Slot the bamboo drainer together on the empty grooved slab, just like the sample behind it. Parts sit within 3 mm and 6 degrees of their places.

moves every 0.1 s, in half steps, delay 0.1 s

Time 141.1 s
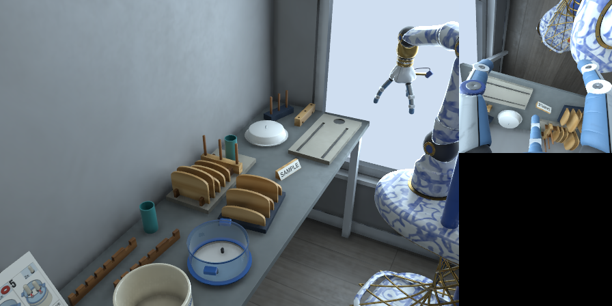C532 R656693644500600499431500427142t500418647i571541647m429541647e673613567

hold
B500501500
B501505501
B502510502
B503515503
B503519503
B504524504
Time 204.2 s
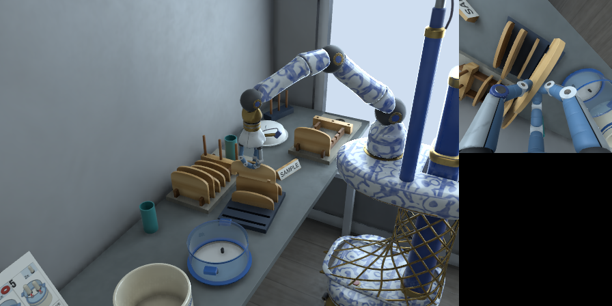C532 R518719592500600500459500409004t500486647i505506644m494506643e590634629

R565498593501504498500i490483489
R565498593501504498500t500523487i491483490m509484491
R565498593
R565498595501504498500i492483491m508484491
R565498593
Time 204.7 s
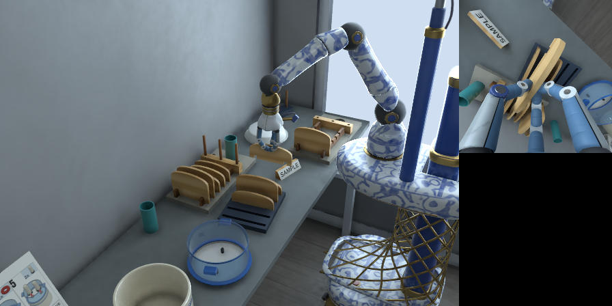C532 R535718616500600500456500410005t500486647i505506644m494506644e608622638

R565496593501504498500t500522487i494483492m507485492
R565496593503504499500m506485492
R565496595503504499500i495484492m505485493
R563498595501504498500i495484493
R565498593
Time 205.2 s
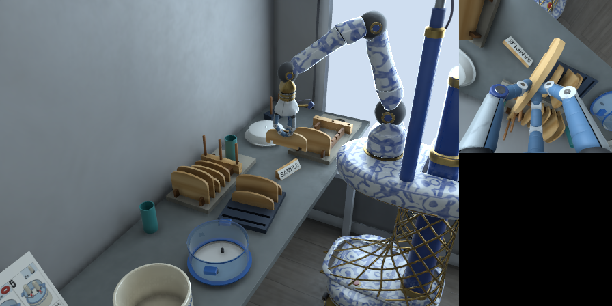C532 R552718641500600500453500412005t500486647i506506644m493506644e625616640

R565496593501504498500
R563496593
R563496595503504499500
R565496595503504499500i496484493m504485494
R565496593
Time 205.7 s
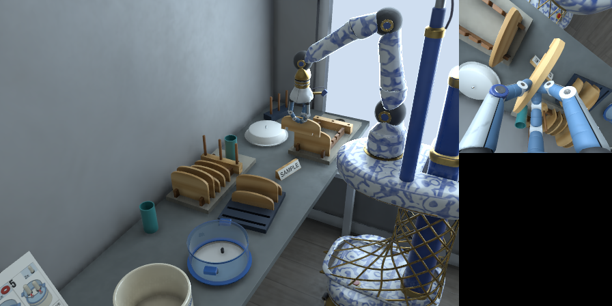C532 R569717665500600500450500414005t500486647i506506644m493506644e635614638

R565500593501504498500
R563506593501506498500
R562518590501506498500
R555542580503504499500
R546566569
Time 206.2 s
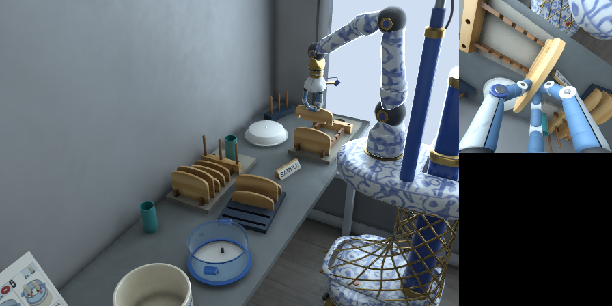C532 R587720689501600499446499416005t500486647i506506644m493506644e636614643

R531586549
R520596531
R510582516
R505562506
R500532500
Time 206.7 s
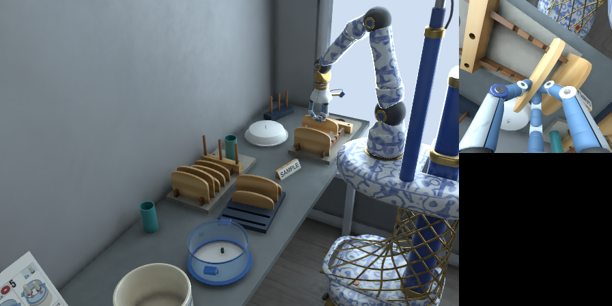C532 R593741699501600499446500416005t500486647i506506644m493506644e627619657

hold
Rt500523486i497484494
R500500500
R500502500
R500514500503498499500
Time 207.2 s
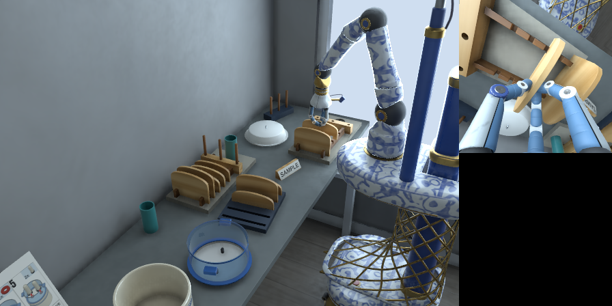C532 R593744698501600500446501416005t500486647i506506644m493506644e626619658

R498524499505498497500
R498530499503498497500
R500528500
R500524500
R500520500
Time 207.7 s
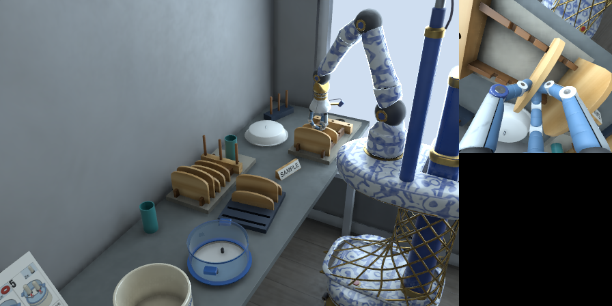C532 R593750699503600502447503415005t500486647i506506644m493506644e622622662

R500522500
R500524500
R500516500
hold
Rt500524485
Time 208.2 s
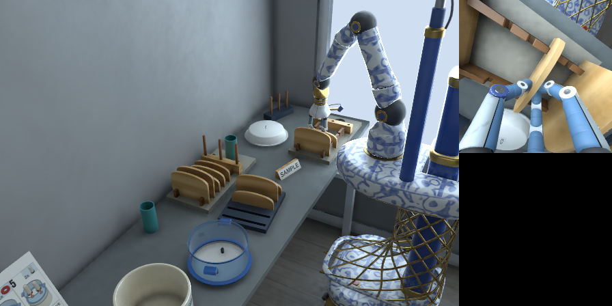C532 R593755698503600502447503415005t500486647i506506644m493506644e620624665

hold
Rt500519489i495491495m506492495
R500502500t500507497i499496499m501496499
R500504500t500499500i501500500m499500500
Rt500498500i501500500
Rt500498500i502500500m498500500
Rt500498500i502501500m498501500
Rt500496499i507503500m494503500
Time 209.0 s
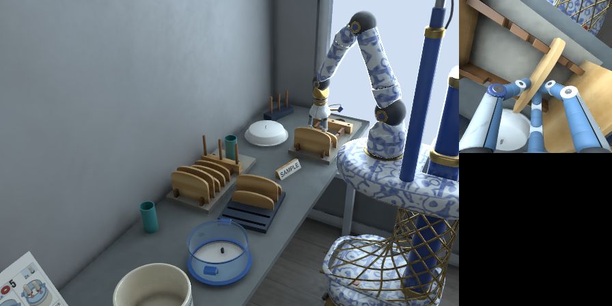C532 R593756698503600502447503415010t500483647i507507645m492507644e619624665

Rt500490499i514506501m487506501
R500496500i513505502m488505502
R500474500t500495500i509504502m491504502
R497448497i505502501
R491424489
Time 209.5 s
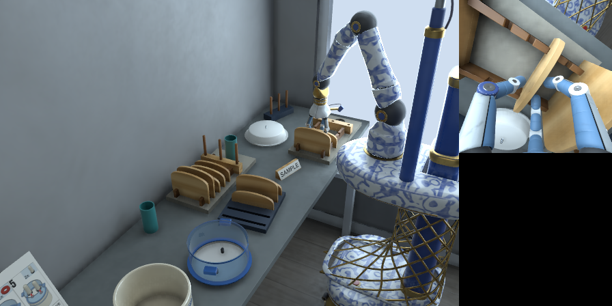C532 R593752699503600502447503415035t500473647i521513646m479513646e622621661

R482410478
R469414459m499500500
R453428442500498500500
R441454425498496499500
R434478417497494501500
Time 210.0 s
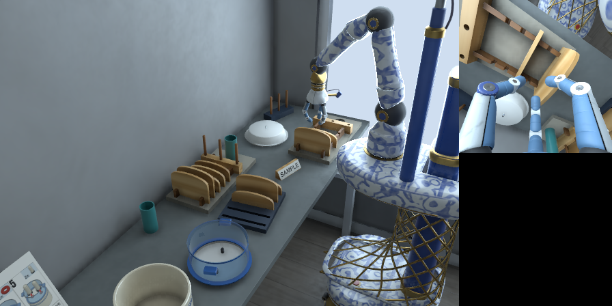C532 R585732688502600503448504415038t500473647i523514647m477513646e630616646

R430494414497494501500
R430502414497494501500
R430504414497494501500
R431506412
R431506412497496501500
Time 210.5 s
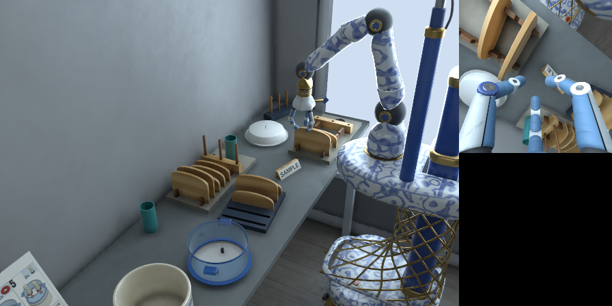C532 R567731666502600502452503412038t500473647i523514647m477513646e624617644

R431506412497496501500
R430506414497496501500
R432506414497496501500
R432506414497496503500
R430504414497494503500
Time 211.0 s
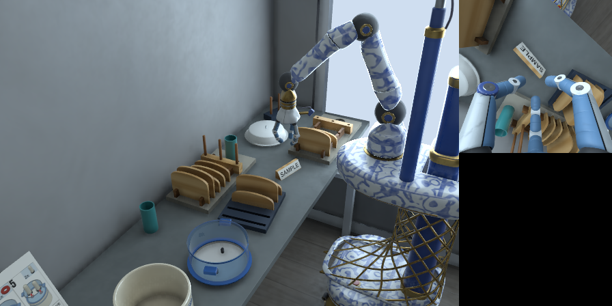C532 R549732643502600501455502411038t500473647i523514647m477513646e611621642

R432504414
R432506414499496502500
R432506414499494502500
R432506414497494503500
R434512417497496503500
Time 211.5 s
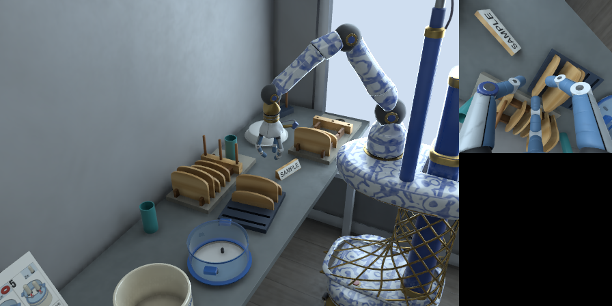C532 R530734620501600501459501409038t500473647i523514647m477513646e595630637

R440518423499496502500
R453524442499498502500
R469526463
R486518483
hold
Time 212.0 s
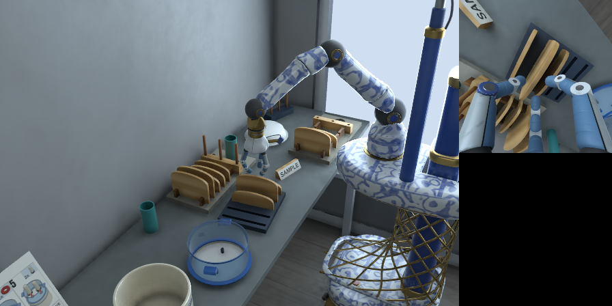C532 R518739605501600500461500408038t500473647i523514647m477513646e585639631

hold
hold
hold
R500518500t500503500i498498500m502499500
R499538502501500498500t500508500i493496500m507496500
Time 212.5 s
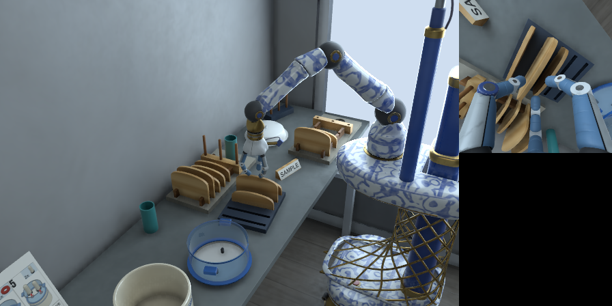C532 R518740604500600500461500408038t500473647i523514647m477513646e584639631

R497544501t500512500i490494500m510494500
R498536499t500512500i489494500m510494500
R502520501t500504498i495497498m504497498
Rt500514492i482490489m517490489
R500500500t500525484i471482477m529483477
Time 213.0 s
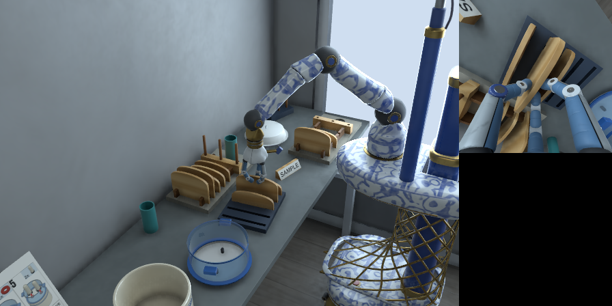C532 R518748605501600500461501408014t500485646i512508646m487508646e581643630

Rt500531478i468479470m532480470
Rt500531478i475480475m526480475
Rt500530479i472481472m528481473
hold
R502494501
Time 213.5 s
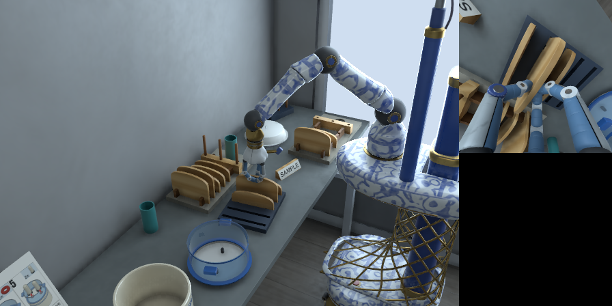C532 R518749605501600500461501408004t500487645i505507642m495507642e581643630

R502476501
R501450503
R505424506
R510406514
R520398523
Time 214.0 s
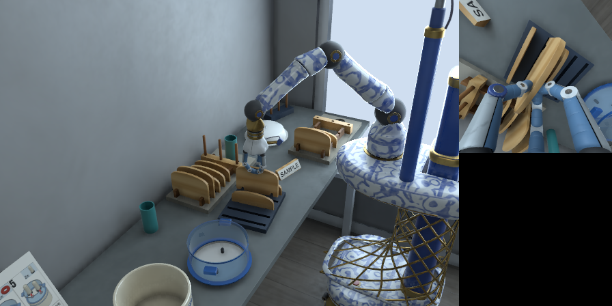C532 R519734606501600500461500408004t500487645i505507642m495507642e587636632

R527400534
R540412548500502500500
R548428561501504498500
R557448572501506498500
R564464578501506498500
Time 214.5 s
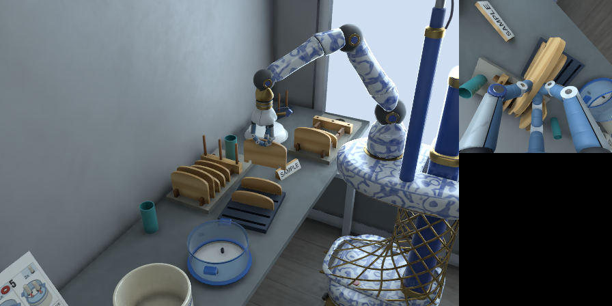C532 R530713619500600500459500409004t500487645i505507642m495507642e604624637

R568474584501506498500
R570478586501506498500
R570480586
R568480586501504498500
R568480586503506499500
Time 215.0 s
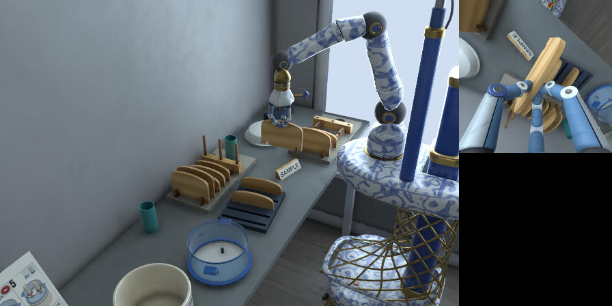C532 R548707641500600499455500411004t500487645i505507642m495507642e624616639

R568480586503506499500
R568478586501506498500
R568478586
R568480586501504498500
R570480586501506498500
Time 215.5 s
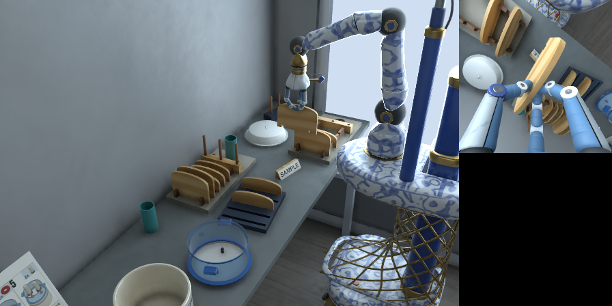C532 R566701663500600499451499413004t500487645i505507642m495507642e638614636

R570484586503506499500
R568494584503506499500
R563518580501506498500
R555546572501506498500
R544576555
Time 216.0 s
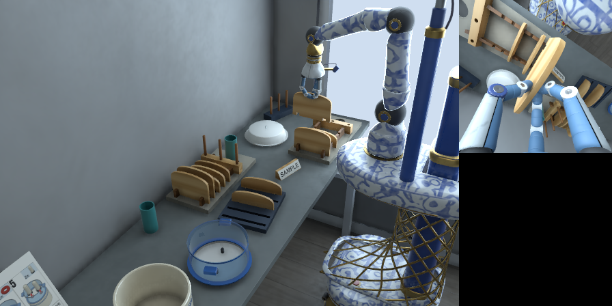C532 R582704684500600499446499416004t500487645i505507642m495507642e641613636

R532592537
R518600522
R510598514
R504584508
R501560503
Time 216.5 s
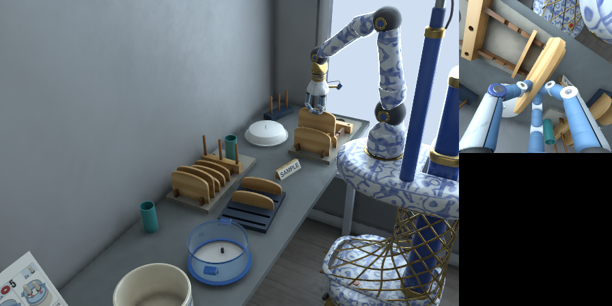C532 R587728690501600499445500416004t500487645i505507642m495507642e632615646

R501530498
hold
R501500498
R500500500
R500502500
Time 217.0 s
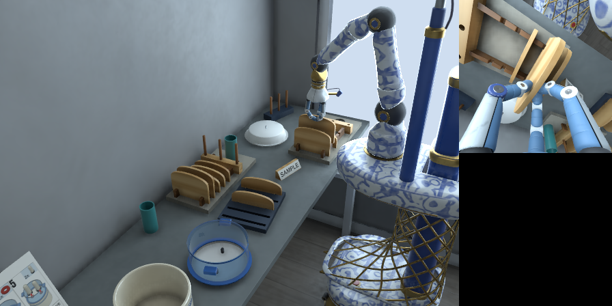C532 R588733690501600500445500416004t500487645i505507642m495507642e630616647

R499514502
R499526504
R499532504
R500528500
R501522498
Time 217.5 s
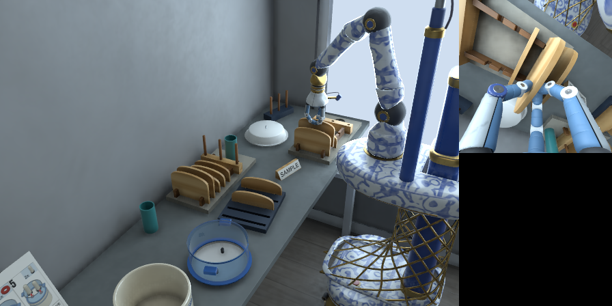C532 R587739691501600499445500416004t500487645i505507642m495507642e627617651

R500520500
R500522500
R500522500
R500516500
hold
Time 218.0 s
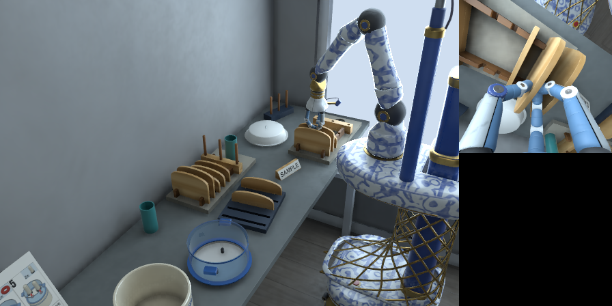C532 R587744690501600499445500416004t500487645i505507642m495507642e623619654

hold
R500502500498500499500t500523486i478484480m522484481
Rt500508496i492494495m508494495
R500504500t500499500i500500501m500500501
Rt500499500i501501500m499501500
Rt500499500m499501500
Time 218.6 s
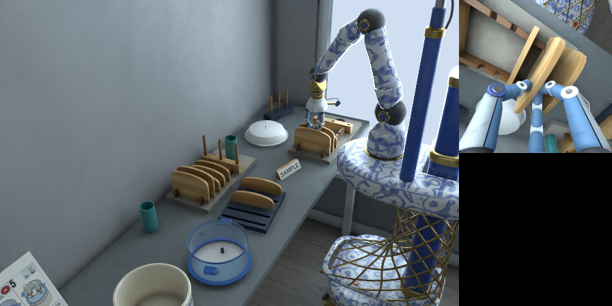C532 R587744690501600499445500416007t500485645i507508644m494508643e623619655

Rt500499500i501501499m499501499
Rt500494500i506503500m494502500
R500496500t500489500i511504502m489504502
R500474500t500491501i512504503m488504503
R499450497i509503503m490503503
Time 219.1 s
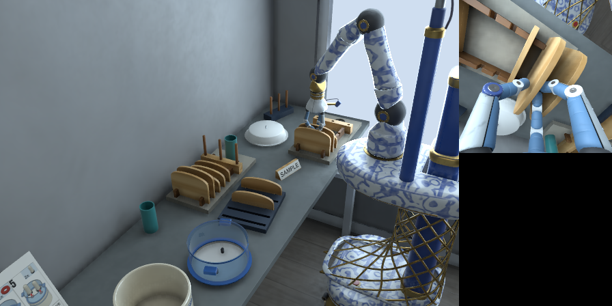C532 R587744690501600499445500416024t500476646i514511644m486511644e624618654

R495424494t500499501i506501502
R490408486m496501501
R478406470i502500500
R466418454500498500500
R451448437500496500500
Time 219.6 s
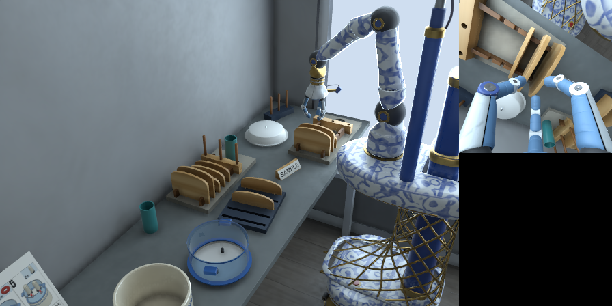C532 R584723686501600499445500416036t500474647i522513646m478513646e635614641

R440480423500494500500
R434508417498494499500
R436524417498494499500
R436532417
R438534416499496502500
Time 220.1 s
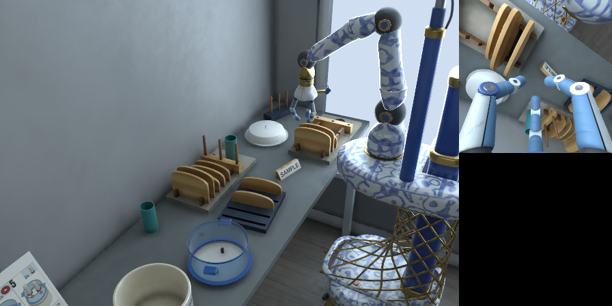C532 R569722666502600500450501414036t500474647i523513646m477513646e629615641

R438534416499496502500
R437532418497496501500
R437532418497496501500
R437532418499496502500
R437532418499494502500
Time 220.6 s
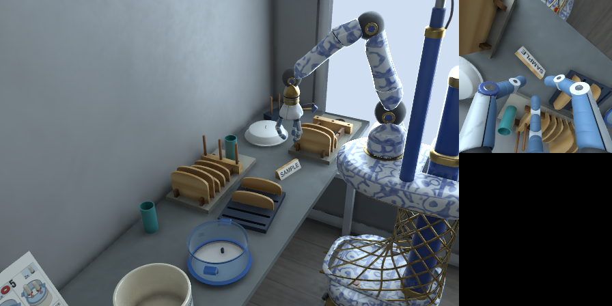C532 R552730644502600500453501412036t500474647i523513646m477513646e614620641

R436534417
R437534418499496504500
R439532418499496504500
R437532418499496502500
R437532418499496502500
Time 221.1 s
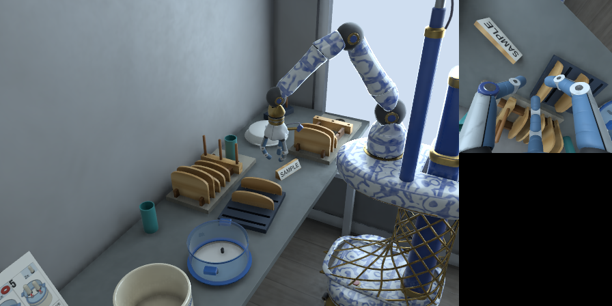C532 R535739623501600500456501410036t500474647i523513646m477513646e596629636

R437532418499496502500
R439532420499494502500
R439532420
R443530426499496502500
R454524440
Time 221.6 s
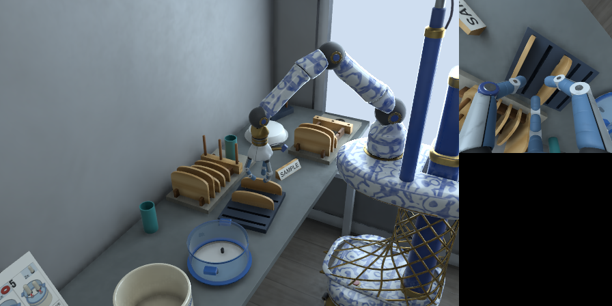C532 R519748601501600501460501408036t500474647i523513646m477513646e581643626

R467518458
R482508478497498501500
hold
hold
hold
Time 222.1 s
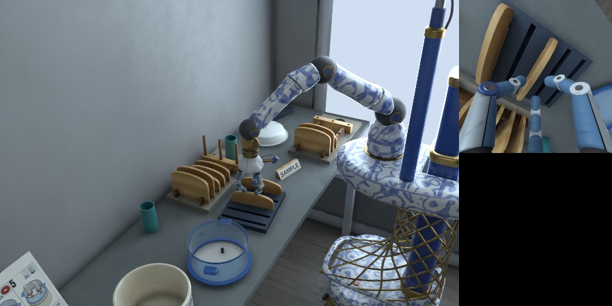C532 R513751593501600500461500408036t500474647i523513646m477513646e577648623

hold
hold
R499518502502500501500t500506500i496498500m504497500
R499538502t500511500i491495500m509495500
R500544500t500512500i490494500m510494500
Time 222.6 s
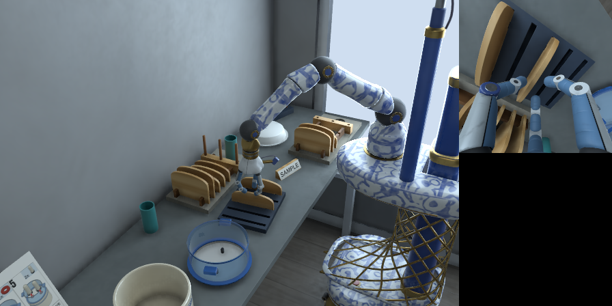C532 R513755594500600501461501408027t500479647i519511647m481511646e576650622

R502536501t500506500i490494500m510494500
R500520500t500506500i495497500m504497500
Rt500503499i499499499m501499499
R500502500500502500500t500515492i487491491m513491491
Rt500524485i476484480m524484481
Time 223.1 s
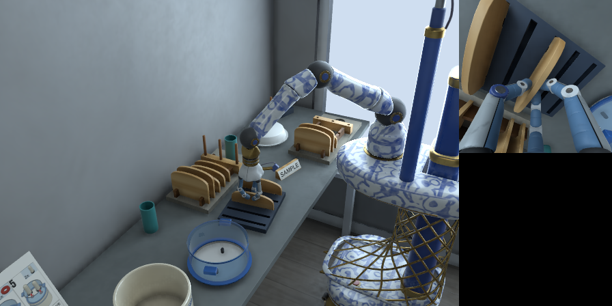C532 R513760594501600501461501408010t500486647i510508646m490508646e575653622

Rt500525484i475483479m525483479
R500494500i482483484m518483484
R500474500m518483484
R502448501i482482483m518482483
R505420506
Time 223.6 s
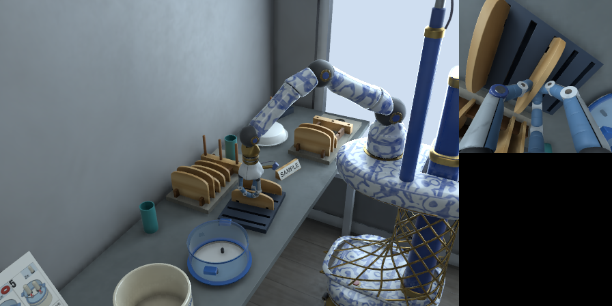C532 R513755594501600501461501408004t500487646i506507643m494507643e576650622

R507402511
R512394516t500525484i483481484m517481484
R520392525
R529400540
R540414554
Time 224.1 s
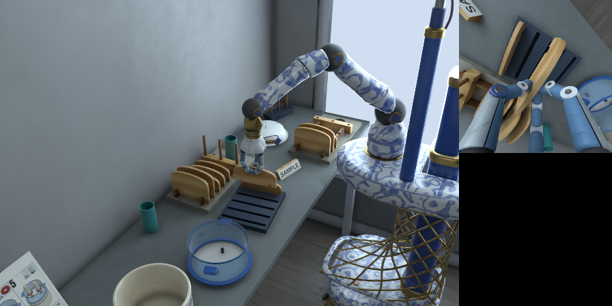C532 R517728599500600501460501408004t500487646i506507643m494507643e588636627

R552440568501502498500
R561464582501506498500i485481485m515481485
R566482590
R566492592501504498500
R568496592501504498500
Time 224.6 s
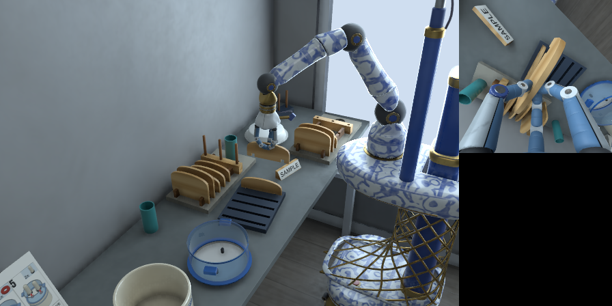C532 R533719620500600500458500409004t500487646i506507643m494507643e606623636

R568498592501504498500t500526483i486480486m514480486
R568498592501504498500
R568498590501504498500
R568498590500504500500
R568496592503504499500i488480487m512480487
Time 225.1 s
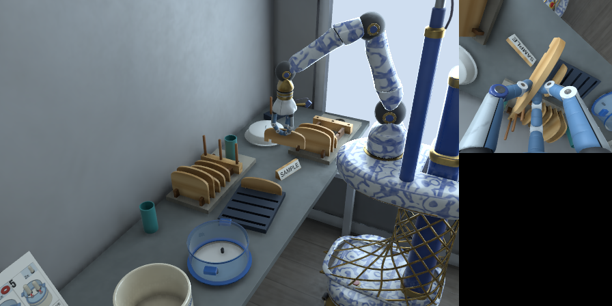C532 R551718644500600499454499411004t500486646i506506643m494506644e622617639

R566496592503504499500
R566496590501504498500
R568496590501504498500i489480488m511480488
R568496590501504498500
R566498592501504498500
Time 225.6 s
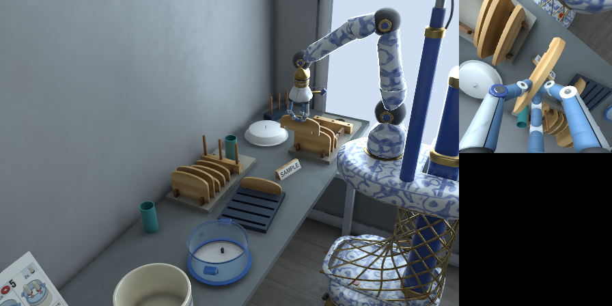C532 R569717668500600499451499413004t500486646i506506644m494506644e633614639

R568498592501504498500i491480488m509480488
R566496590503504499500t500526483i492480489m509480489
R568498590503504499500
R566506590501506498500i493481490m508481490
R563518588501506498500
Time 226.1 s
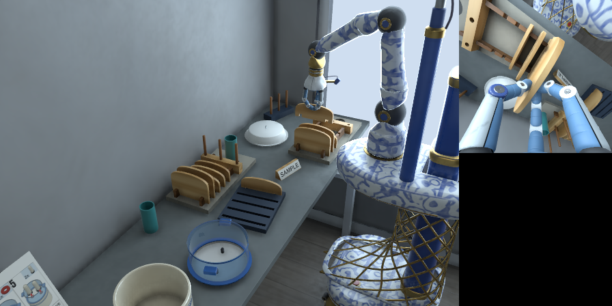C532 R587718691500600499447499415004t500485647i506505644m494505644e636614642

R555542578
R549568565503502499500
R534588546
R520594529
R509580513
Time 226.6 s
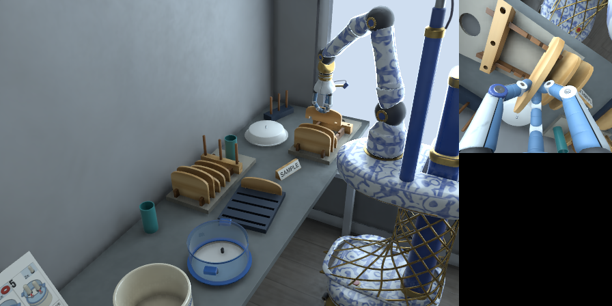C532 R598736706501600499446499416004t500486647i506505644m494505644e629618655

R503560505e467518532
R500534500t500527482m507481490
hold
R500500500
Rt500528481i492480489m508480489
